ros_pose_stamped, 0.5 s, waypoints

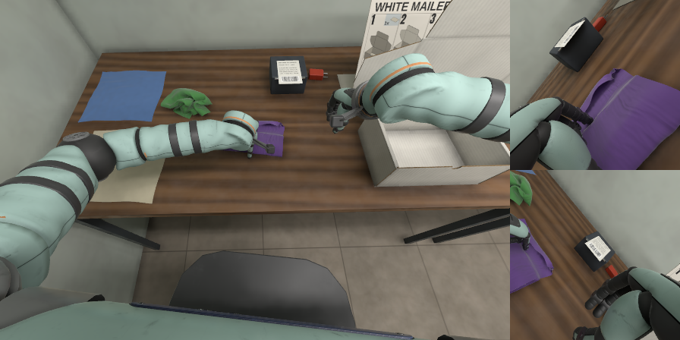R 477 -136 173, -1 0 -100, 98 20 0, 23, tips 13 21 104, 18 57 106, 3 57 105. L 522 60 11, 1 0 -100, -100 7 -1, 60, tips 12 10 103, 13 -88 104, 5 -37 62. Base. Head 6 54. Camera 131 7 565, 47 6 -88, 10 -100 -1
right_pose: {position: {x: 0.4772, y: -0.1359, z: 0.1732}, orientation: {x: -0.631, y: -0.776, z: 0.000, w: 0.003}}
right_gripper: {position: 0.0226}
right_thumb: {thumb_x: 0.0127, thumb_y: 0.0214, thumb_z: 0.1042}
right_index: {index_x: 0.0175, index_y: 0.0567, index_z: 0.1058}
right_middle: {middle_x: 0.0033, middle_y: 0.0565, middle_z: 0.1047}
left_pose: {position: {x: 0.5218, y: 0.0600, z: 0.0106}, orientation: {x: -0.680, y: 0.733, z: -0.004, w: 0.006}}
left_gripper: {position: 0.0601}
left_thumb: {thumb_x: 0.0124, thumb_y: 0.0102, thumb_z: 0.1033}
left_index: {index_x: 0.0132, index_y: -0.0880, index_z: 0.1042}
left_middle: {middle_x: 0.0051, middle_y: -0.0368, middle_z: 0.0624}
base: {forward: 0.0000, left: 0.0000, turn_left: 0.000}
head: {pan: 0.098, tilt: 0.949}

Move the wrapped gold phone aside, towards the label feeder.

right_pose: {position: {x: 0.4775, y: -0.1354, z: 0.1729}, orientation: {x: -0.631, y: -0.776, z: 0.000, w: 0.003}}
right_gripper: {position: 0.0227}
right_thumb: {thumb_x: 0.0127, thumb_y: 0.0214, thumb_z: 0.1043}
right_index: {index_x: 0.0169, index_y: 0.0570, index_z: 0.1054}
right_middle: {middle_x: 0.0032, middle_y: 0.0565, middle_z: 0.1048}
left_pose: {position: {x: 0.5218, y: 0.0600, z: 0.0066}, orientation: {x: -0.680, y: 0.733, z: -0.004, w: 0.006}}
left_gripper: {position: 0.0603}
left_thumb: {thumb_x: 0.0126, thumb_y: 0.0093, thumb_z: 0.1036}
left_index: {index_x: 0.0135, index_y: -0.0886, index_z: 0.1044}
left_middle: {middle_x: 0.0052, middle_y: -0.0368, middle_z: 0.0622}
base: {forward: -0.0001, left: 0.0001, turn_left: 0.000}
